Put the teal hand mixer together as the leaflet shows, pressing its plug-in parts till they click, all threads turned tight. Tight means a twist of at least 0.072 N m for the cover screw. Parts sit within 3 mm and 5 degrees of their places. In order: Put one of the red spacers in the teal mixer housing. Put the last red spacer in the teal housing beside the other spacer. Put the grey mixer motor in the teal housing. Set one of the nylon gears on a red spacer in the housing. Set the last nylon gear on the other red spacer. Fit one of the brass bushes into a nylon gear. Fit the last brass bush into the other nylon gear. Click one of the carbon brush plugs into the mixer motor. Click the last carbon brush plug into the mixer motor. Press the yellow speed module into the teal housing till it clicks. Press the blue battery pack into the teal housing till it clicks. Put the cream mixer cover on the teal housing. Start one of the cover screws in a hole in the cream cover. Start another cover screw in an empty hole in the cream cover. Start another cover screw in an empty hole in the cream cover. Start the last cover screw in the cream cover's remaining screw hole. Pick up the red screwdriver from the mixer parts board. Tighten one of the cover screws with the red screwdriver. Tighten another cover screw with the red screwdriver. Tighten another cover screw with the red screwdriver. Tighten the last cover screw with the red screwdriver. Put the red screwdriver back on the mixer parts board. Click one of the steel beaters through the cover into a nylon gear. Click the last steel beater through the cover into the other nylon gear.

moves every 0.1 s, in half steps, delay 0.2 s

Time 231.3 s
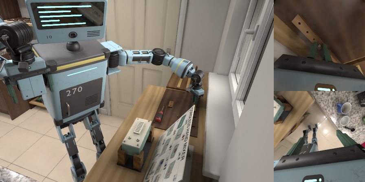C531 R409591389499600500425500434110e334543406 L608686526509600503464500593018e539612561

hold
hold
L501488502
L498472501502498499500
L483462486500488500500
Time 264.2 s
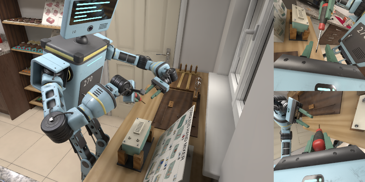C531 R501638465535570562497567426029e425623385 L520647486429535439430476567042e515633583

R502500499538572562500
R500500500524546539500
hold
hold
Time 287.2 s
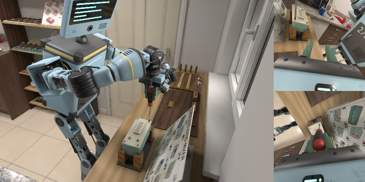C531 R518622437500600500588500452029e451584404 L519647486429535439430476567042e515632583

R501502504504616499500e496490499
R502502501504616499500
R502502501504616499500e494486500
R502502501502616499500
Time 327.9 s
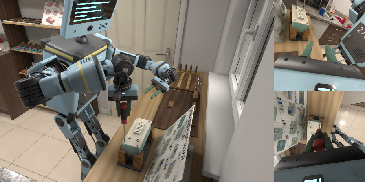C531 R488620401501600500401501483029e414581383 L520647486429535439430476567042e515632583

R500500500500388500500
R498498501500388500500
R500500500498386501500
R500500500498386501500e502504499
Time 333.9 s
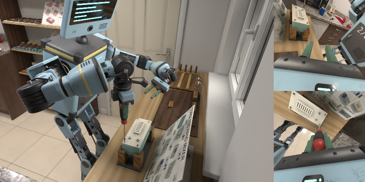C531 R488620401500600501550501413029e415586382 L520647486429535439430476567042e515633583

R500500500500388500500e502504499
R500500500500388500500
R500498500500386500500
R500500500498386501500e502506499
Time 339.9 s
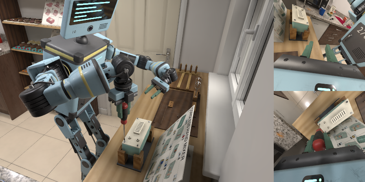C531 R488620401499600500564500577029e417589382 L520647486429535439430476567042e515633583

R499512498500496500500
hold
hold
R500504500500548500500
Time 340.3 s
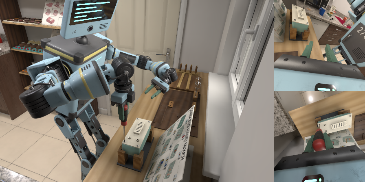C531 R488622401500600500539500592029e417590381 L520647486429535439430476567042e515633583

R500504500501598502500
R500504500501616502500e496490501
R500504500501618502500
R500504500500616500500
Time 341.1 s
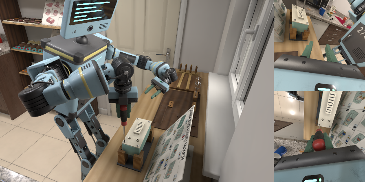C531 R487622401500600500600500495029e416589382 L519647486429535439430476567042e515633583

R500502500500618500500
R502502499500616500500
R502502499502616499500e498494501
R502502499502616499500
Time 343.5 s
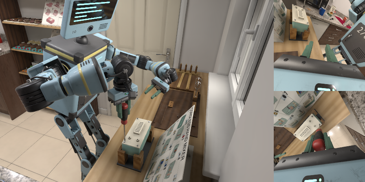C531 R488620401501600500431500428029e415585382 L520647486429535439430476567042e515633583

R500498500498388499500
R500498500498388499500
R498502501498388501500
R498500501500388500500e502504499
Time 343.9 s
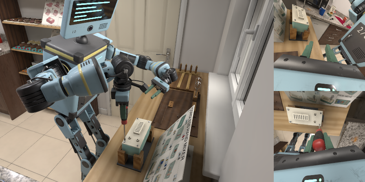C531 R488620401500600501499501400029e415586382 L520647486429535439430476567042e515632583

R500500500500386500500
R500498500498386501500
R500500500498386501500e502504499
R500500500500386500500
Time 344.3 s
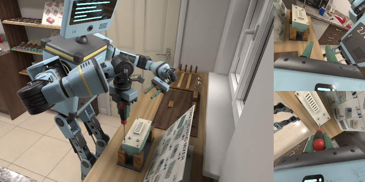C531 R487620401500600501581500442029e416587382 L520647486429535439430476567042e515632583

R500500500500386500500
R499498498499388498500e502504499
R500500500499388498500
R500500500499386498500
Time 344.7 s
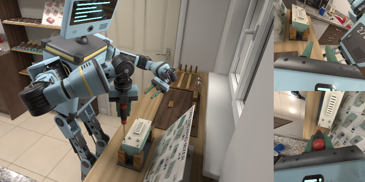C531 R487620401499600500597501523029e417589382 L520647486429535439430476567042e515633583

R500502500498394501500e500502500
R500510500498434501500
R502514499500476500500
R500512500
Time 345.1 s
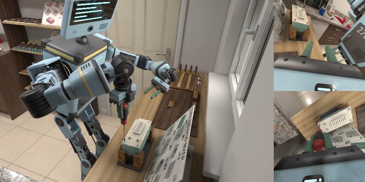C531 R487620401500600500556500583029e417590382 L520647486429535439430476567042e515633583

R500504500
hold
hold
R500504500500548500500
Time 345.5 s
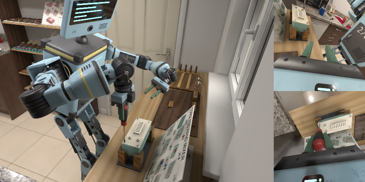C531 R488622401500600500538501592029e417591381 L520647486429535439430476567042e515633583

R499504498500596500500
R499504498500618500500e496496499
R499504498502622499500
R501504498502622499500
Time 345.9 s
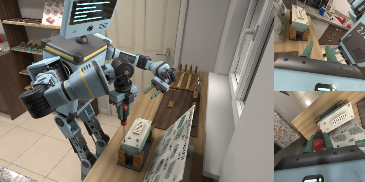C531 R487622401499600500565501576029e417591381 L520647486429535439430476567042e515633583

R502504499502622501500e496492501
R502504499502624501500
R500504500500616500500
R500502500500572500500
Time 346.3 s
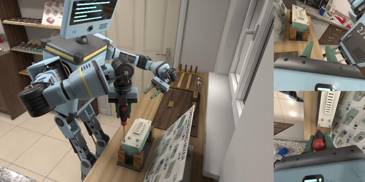C531 R487622401499600500600501501033e416589381 L520647486429535439430476567042e515633583

R502502499502530499500
hold
R499502498500506500500
hold
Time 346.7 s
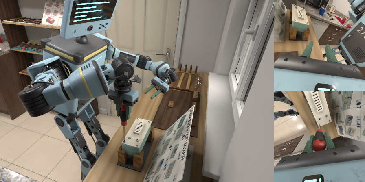C531 R487622401500600501587501451034e416589382 L520647486429535439430476567042e515633583

R499500498500494500500
R499498498500484500500
R499484498498486501500
R501470502498486501500
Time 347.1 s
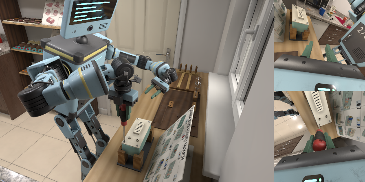C531 R487622401500600501589501454033e416589381 L520647486429535439430476567042e515633583

R506474519498454501500e513480509
R514486540500416500500
R524494564500398500500
R532498584500394500500
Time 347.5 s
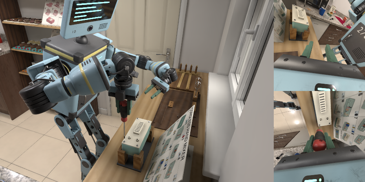C531 R488618404499600500598501480033e418587382 L519647486429535439430476567042e515632583

R539500599500394500500e566490530
R541500607500394500500e570486537
R540500605499394498500e563476541
R537498593499396498500e557478543
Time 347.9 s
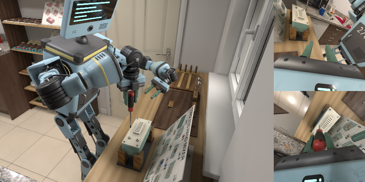C531 R494617420498600500588501548033e429586387 L520647486429535439430476567042e515633583

R527498569499396498500e547488536
R518502545500402500500e532504522
R508502520502438499500e517508509
hold
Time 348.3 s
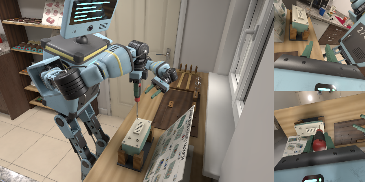C531 R502617440499600498526502596033e441582396 L520646486429535439430476567042e515632583

hold
R500498500500500500500
hold
hold
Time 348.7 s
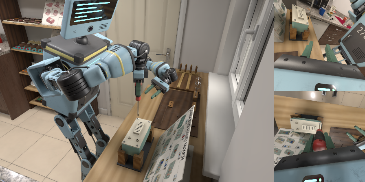C531 R503617442500600499499501600033e444583397 L520647486429535439430476567042e515633583

R500512500
R502522499
R502524499
R500518500
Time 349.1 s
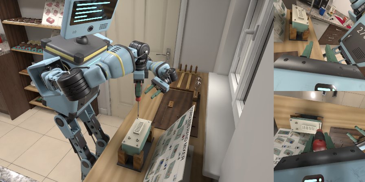C531 R503619443500600499499501600033e444583397 L520647486429535439430476567042e515633583

R500510500
hold
hold
hold
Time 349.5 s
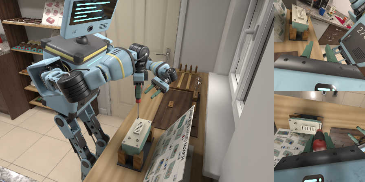C531 R503621443500600499499501600033e444585397 L519647486429535439430476567042e515633583

R500500500
R500492500
R501492502
R501496504
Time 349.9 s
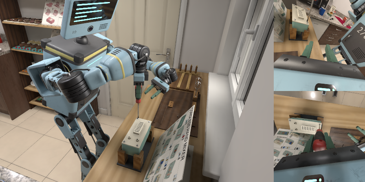C531 R503621443500600499499501600033e444585397 L519647486429535439430476567042e515633583

R499508504
R500514500
R499512498
hold
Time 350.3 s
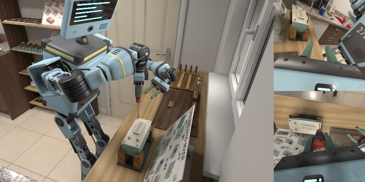C531 R503621443500600499499501600033e444585397 L520647486429535439430476567042e515633583

hold
hold
R502500499
R501492498
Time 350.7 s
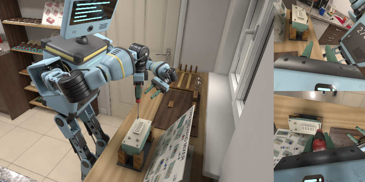C531 R503621443500600499499501600033e444585397 L519647486429535439430476567042e515633583

R501492496
R500496494
R498508494
R499516498
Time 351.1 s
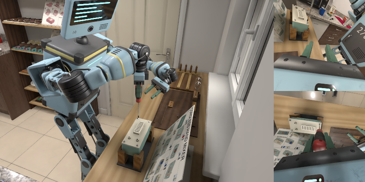C531 R503620443500600499499501600033e444585397 L520647486429535439430476567042e515633583

R500512500
hold
hold
hold
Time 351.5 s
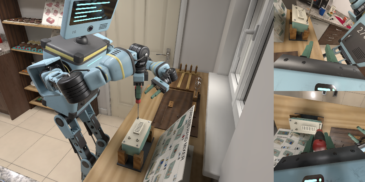C531 R503621442500600499499501600033e444585397 L519647486429535439430476567042e515633583

R502500499e499492502
R502492499
R499492502
R495498506
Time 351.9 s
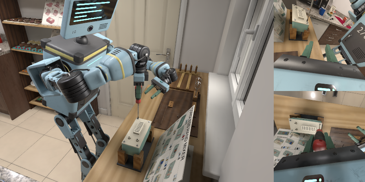C531 R503621442500600499499501600033e444585397 L520647486429535439430476567042e515633583

R497506503
R500514500
R500512500
hold
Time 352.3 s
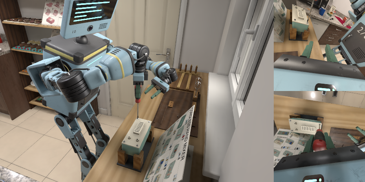C531 R502621443500600499499501600033e443584397 L520647486429535439430476567042e515632583

hold
R502506499501548502500
R502506501501598502500e499490502
R501506502501614502500
R501504502501616502500e494482502
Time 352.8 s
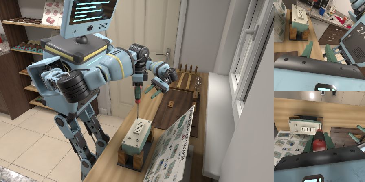C531 R502621443500600500513500599033e443585397 L520647486429535439430476567042e515632583

R501502502502616501500
R501502502502616501500
R501502504502616501500e494486502
R503502503502616501500
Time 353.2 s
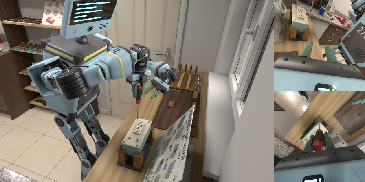C531 R503622443499600500584501554033e442581397 L519647486429535439430475567042e515633583

R503502503502616501500e492486500
R502502501502616499500
R502502501502616499500e490482501
R502502501504614499500
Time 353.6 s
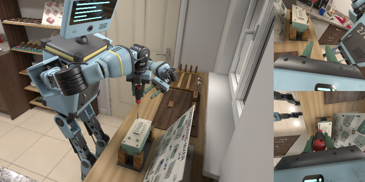C531 R503622443499600500598501480033e441578398 L520647486429535439430476567042e515633583

R502502501504616499500e490480503
R504502499502616499500
R504502499502616499500
R502502499501616498500e491478505
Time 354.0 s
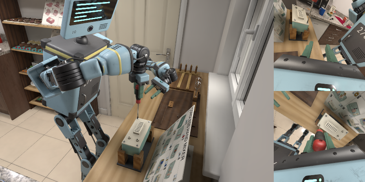C531 R503622443500600500548500412033e440573399 L519647486429535439430476567042e515633583

R502502499501616498500
R502502499503616497500e490478507
R502502499503616497500
R502502499501616498500
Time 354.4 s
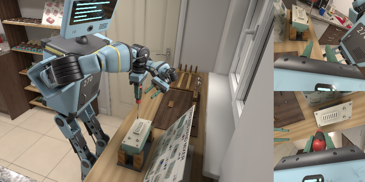C531 R503622443500600499453499412033e439569401 L520647486429535439430476567042e515632583

R502502499501616498500e493478511
R502500499501604498500
R502492499
R504484499501496498500
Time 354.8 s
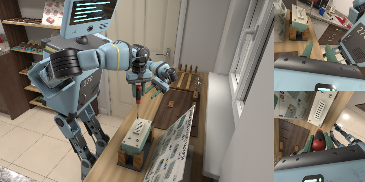C531 R503622442500600499402499480033e437564403 L519647486429535439430476567042e515633583

R504486499501442498500e498504494
R500496500499406498500e502510493
R501500502498390499500
R501506502498386501500
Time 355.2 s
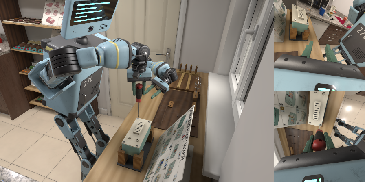C531 R503620442501600500401500484033e437563403 L520647486429535439430476567042e515633583

R502498501500388500500e507524489
R500498500498388501500
R499500502498388501500e506520494
R499500502500388500500
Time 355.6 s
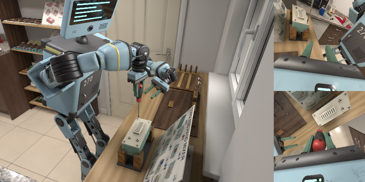C531 R504620443501600500446501416033e438568401 L520647486429535439430476567042e515633583

R499500502500386500500e506520494
R500500500499386498500
R500500500498388499500e505518494
R498504501498388501500
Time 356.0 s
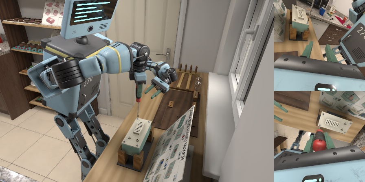C531 R503620443500600501528501404033e440573399 L520647486429535439430476567042e515633583

R499500502498386501500e505516496
R498500501500386500500
R498500501500388500500e506514498
R498500499499388498500
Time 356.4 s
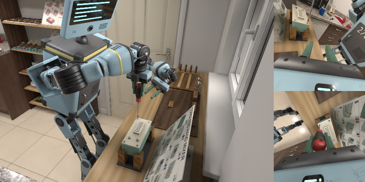C531 R503620443500600501586501449033e441577398 L520647486429535439430476567042e515633583

R498498499499386498500
R499502498498386501500e506514498
R500500500498388501500
R500498500499388498500e504512499
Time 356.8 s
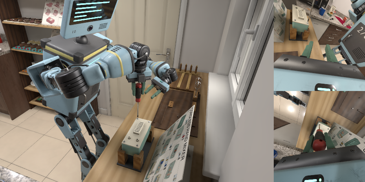C531 R503620443499600501591500542033e443581397 L520647486429535439430476567042e515632583

R499498498499388498500
R499502496500394500500e504512499
R500512500500434500500
R500516500500476500500
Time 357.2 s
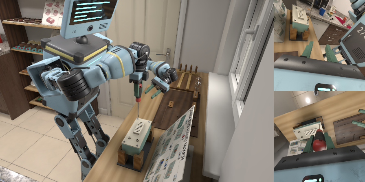C531 R503619443499600499529501596033e444584397 L520646486429535439430476567042e515632583

R500512500
hold
hold
R500502500500550500500
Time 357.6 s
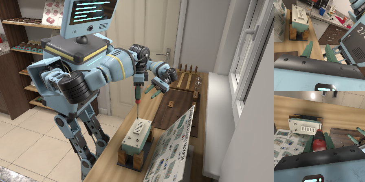C531 R502622443499600500499500600033e444586397 L520647486429535439430476567042e515633583

R501504502500598500500e496488501
R501504502501616502500
R501504502501618502500e494482502
R501502502501618502500
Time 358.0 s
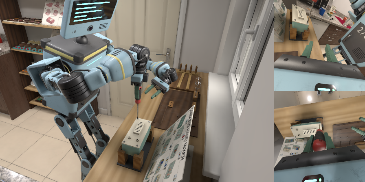C531 R502622443499600500534500594033e444585397 L520647486429535439430476567042e515633583

R501502504501616502500
R501502504502616499500e494484502
R502502501502616499500
R502502501502616499500
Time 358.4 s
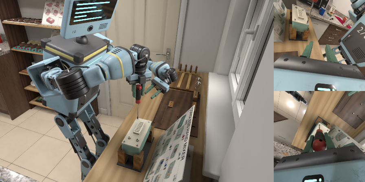C531 R503622443499600501594501534033e443582397 L520647486429535439430476567042e515633583

R504502501502616499500e492482502
R504502501502616499500
R504502501504616499500
R504502501504616499500e492484502
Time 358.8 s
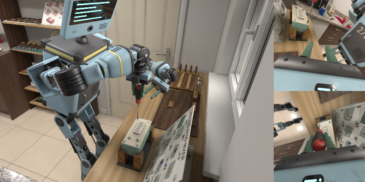C531 R503622443500600500586500449033e441578398 L519647486429535439430476567042e515633583

R504502499502616499500
R502502499502614499500e491478505
R502502499501616498500
R502502499501616498500e491478505
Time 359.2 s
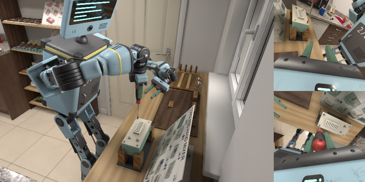C531 R503622443500600500516500401033e440574399 L520647486429535439430476567042e515632583

R501502498501616498500
R501502498503616497500e492480507
R502502499501616498500
R502502499501616498500e491474511
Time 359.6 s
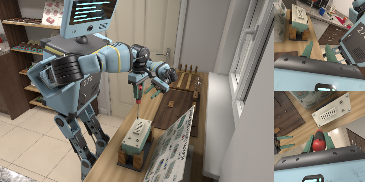C531 R503622443500600499443499418033e439569401 L519647486429535439430476567042e515633583

R502500499501606498500
R502492499
R502484499499496496500
R504486501499440496500
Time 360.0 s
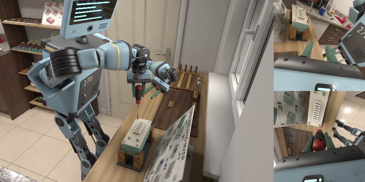C531 R503622442499600499400499499033e437564403 L519647486429535439430476567042e515633583

R502496501499404498500e503516491
R501500502500390500500
R501498502498388501500
R500504500498388501500e510524491
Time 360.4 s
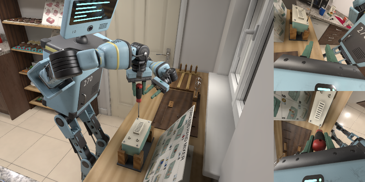C531 R503620443501600499406501465033e437566402 L520647486429535439430476567042e515632583

R502500501500386500500
R499498502500386500500e506518494
R499498502498388501500
R499500502498388501500
